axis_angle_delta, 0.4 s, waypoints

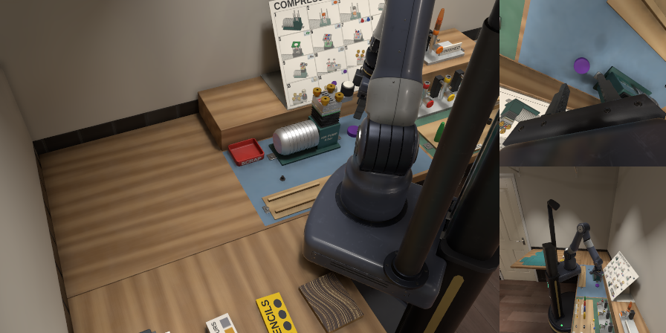R 196 -340 95, 14 2 -99, -18 98 0, 56. Base. Camera -31 794 964, 32 -63 -71, -89 -46 1

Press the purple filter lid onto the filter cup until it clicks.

position: 0.0 -0.1 -4.9; rotation: -0.99 0.10 0.04 0.1
base: 0.0 0.0 0.0
